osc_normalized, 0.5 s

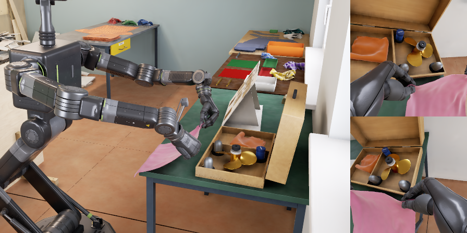R 645 -139 927, -30 71 -64, 90 0 -43, 0, tips 19 44 126, 26 54 126, 8 51 126, -10 43 56, -22 42 51. L 651 103 927, -30 -71 -64, -90 1 43, 0, tips 18 -42 125, 25 -53 126, 7 -47 124, -10 -43 56, -22 -42 51. Base. Camera 942 -1416 1556, -24 90 -36, 96 27 2

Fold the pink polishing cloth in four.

[0.065, -0.004, 0.089, -0.006, 0.002, 0.000, 0.99, 0.000, 0.000, 0.000, 0.000, 0.000, 0.000, 0.000, 0.000, 0.000, 0.000, 0.000, 0.000, 0.000, 0.000, 0.000, 0.066, -0.008, 0.087, 0.000, 0.000, 0.000, 0.99, 0.000, 0.000, 0.000, 0.000, 0.000, 0.000, 0.000, 0.000, 0.000, 0.000, 0.000, 0.000, 0.000, 0.000, 0.000, 0.000, 0.000, 0.000]
